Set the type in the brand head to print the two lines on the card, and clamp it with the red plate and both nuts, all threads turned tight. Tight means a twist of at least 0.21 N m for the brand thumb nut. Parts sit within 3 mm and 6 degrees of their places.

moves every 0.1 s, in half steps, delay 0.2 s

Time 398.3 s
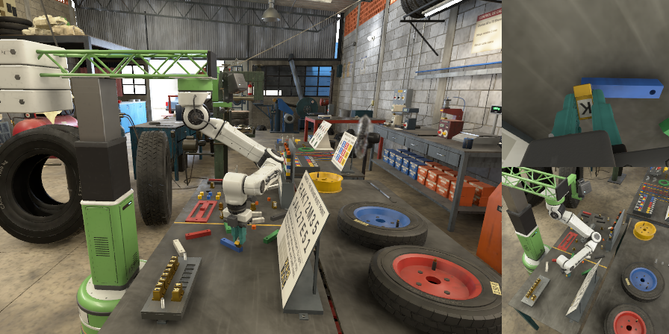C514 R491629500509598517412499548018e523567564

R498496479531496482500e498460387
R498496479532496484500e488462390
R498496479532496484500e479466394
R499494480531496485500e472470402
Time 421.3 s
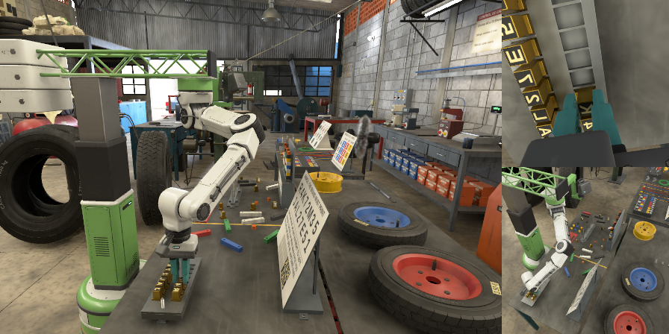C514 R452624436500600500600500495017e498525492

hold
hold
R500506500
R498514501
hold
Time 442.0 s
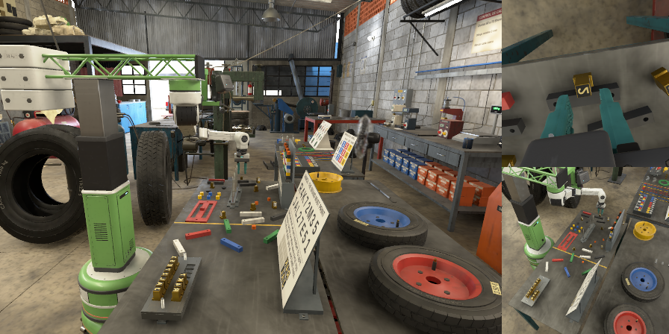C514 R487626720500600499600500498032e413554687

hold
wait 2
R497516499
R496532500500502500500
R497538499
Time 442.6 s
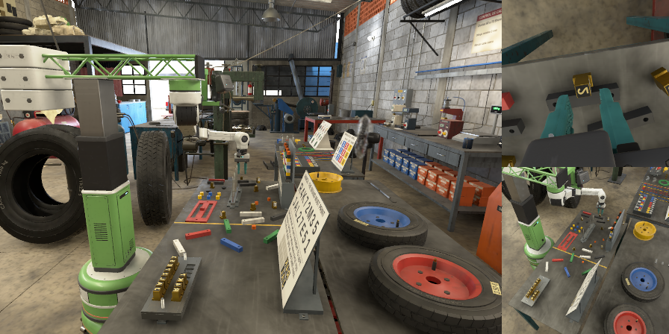C514 R487627720500600500600500498032e413554687

R500532500502500499468
R500522500
R498512501
R498506501
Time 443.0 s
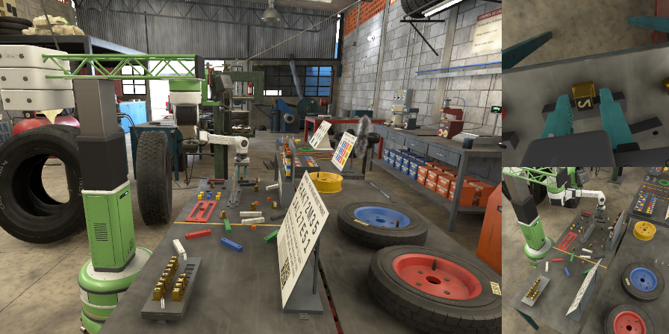C514 R487634720501600500600499497031e414558686

R500502500
hold
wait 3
R500488500
R501474497
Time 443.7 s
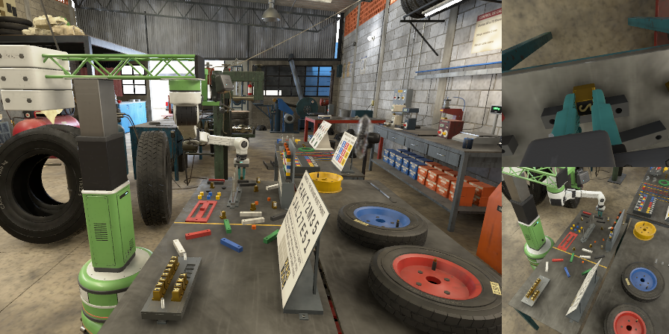C514 R487635721501600500600499498017e414558686

R502452490500504500500e492472511
R506440477498508501500
R515448448498516501500
R524464417500524500500
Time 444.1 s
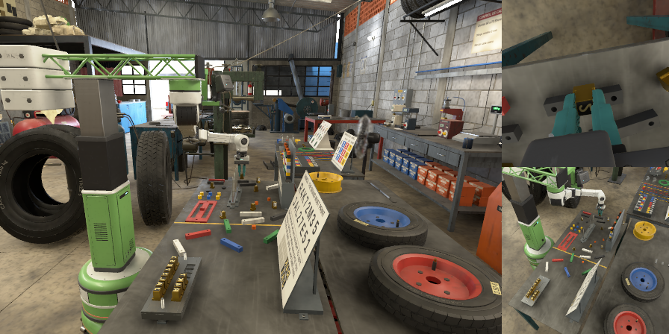C514 R488626718500600500600500495017e412554687

R530476398501532502500e499494503
R530484389500536500500e511496504
R530488380498538501500e517500503
R529488372498540501500e525504501
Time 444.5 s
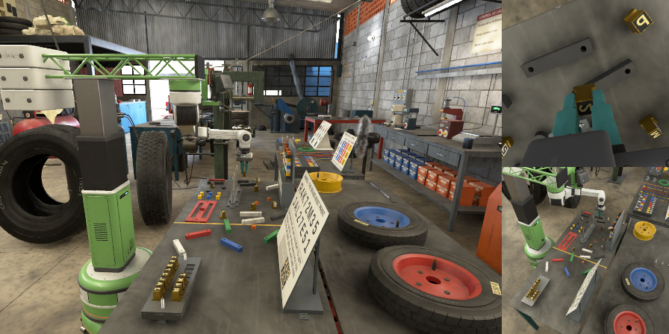C514 R494620698500600501596500473017e412553688

R528490371500542500500e534506501
R525492370500542500500e543508501
R522494369498542501500e552508501
R520494368498542501500e562508499
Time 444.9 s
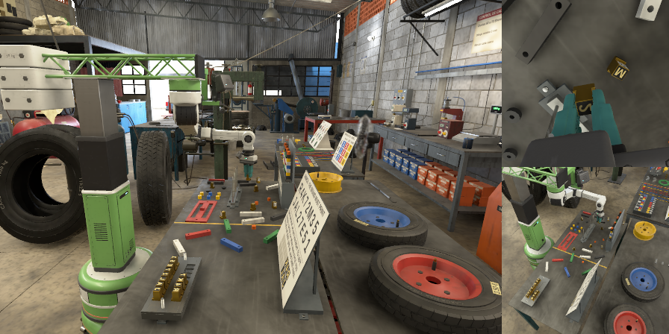C514 R499618670500600501584500445017e419554688

R516496370500542500500e569510495
R513496369500542500500e578512491
R511496368498542501500e588516484
R507496369498542501500e592514479
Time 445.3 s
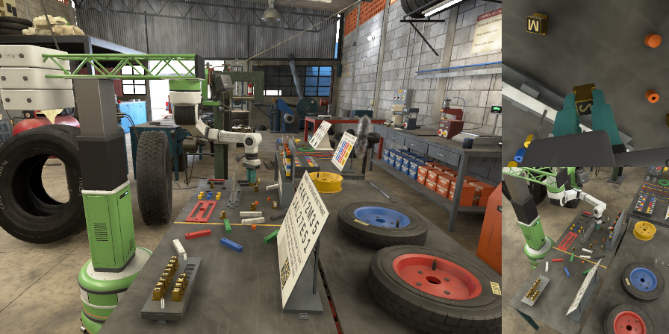C514 R503618642500600501562500422017e434556687

R504496376500540500500e595514471
R502496377500540500500e599514465
R498496374500540500500e602518454
R495496371499542498500e606518439
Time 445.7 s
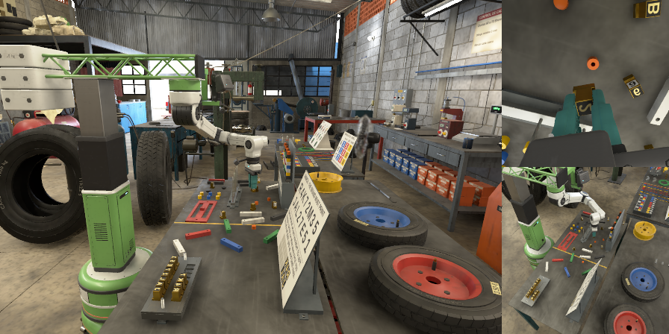C514 R504617615500600500536501407017e455559681

R491494368499544498500e608516429
R488494368498544501500e608514416
R487496368498544501500e602512403
R483496370500542500500e595510393
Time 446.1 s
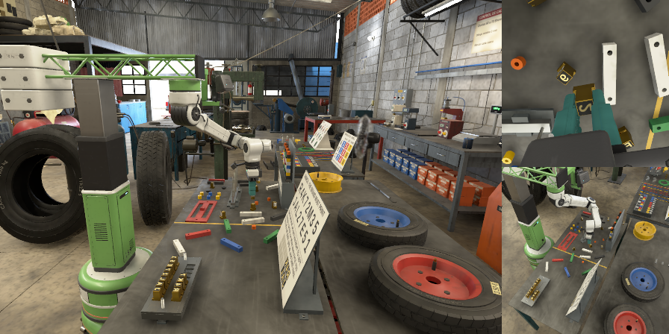C514 R502616587500600500504500400017e478562665

R479496370500542500500e587508386
R476494369500544500500e577506380
R472496371498544501500e565502374
R470496372497542499500e555498371
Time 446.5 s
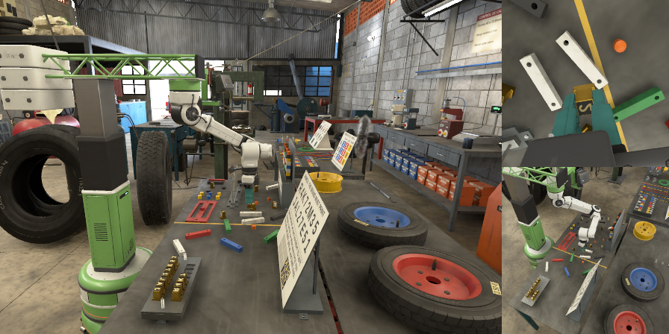C514 R498615559500600501472501404017e497564641

R469496377499542498500e544494372
R467494383499540498500e532490375
R464494382498540501500e521488376
R462496378498542501500e512484369
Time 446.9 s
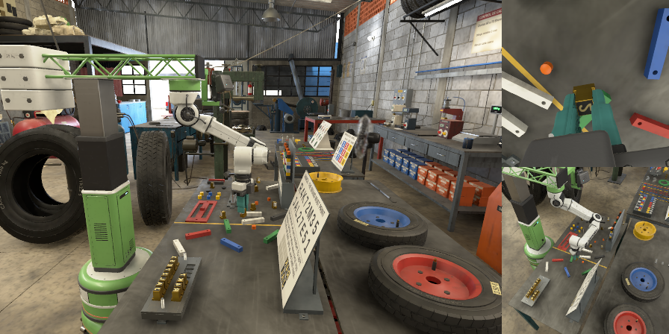C514 R491615532500600501444501417017e507563612

R457496376499542498500e504480367
R453496376499542498500e493480368
R451494377498542501500e481480371
R449494378498542501500e470476376
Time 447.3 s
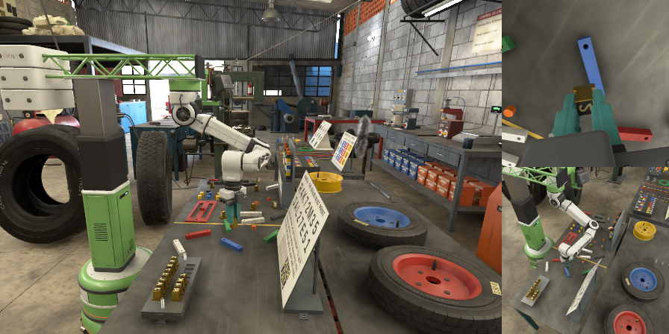C514 R482614506500600501421501439017e508559583

R447494379497542499500e461474379
R445496380497542499500e451474382
R443496383497540499500e441474384
R441494384497540499500e432472389
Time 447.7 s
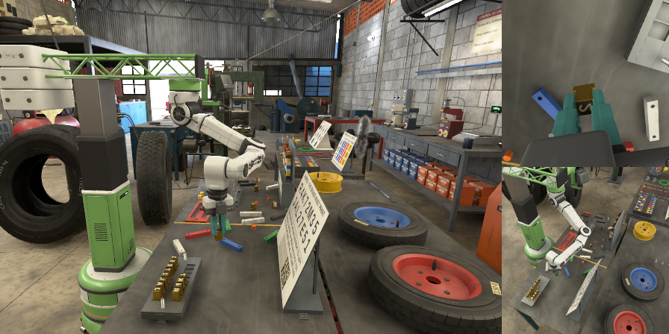C514 R470614480500600501406500466017e499554557

R442496390498538501500e425472397
R446500399500534500500
R455510417497528499500
R466524439497522499500
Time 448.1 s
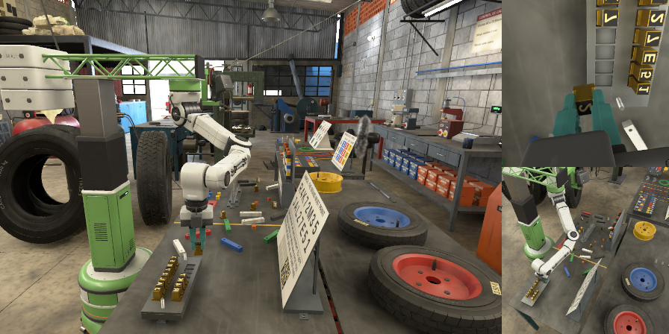C514 R457613456499600501400500494017e483548534

R485540465497512499500
R497550484
R505542496
R504526500500500500500
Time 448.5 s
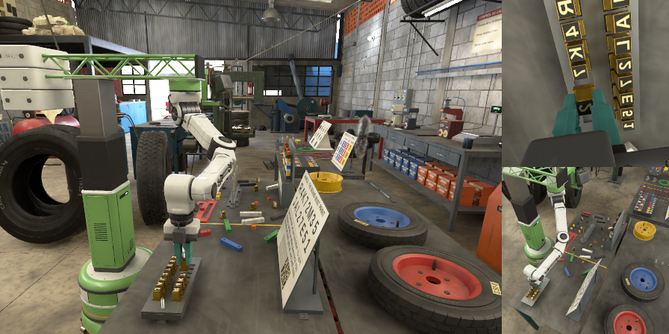C514 R452621447500600500400500504017e472550527

R503510501
hold
hold
R501502502
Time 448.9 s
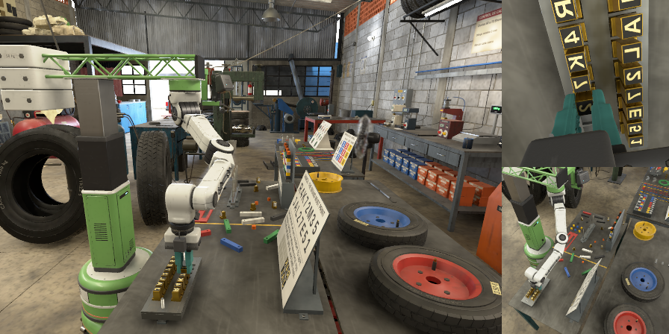C514 R452625447500600500400500504017e471552527

R501504502
R501510502
R500512500
R500510500
hold
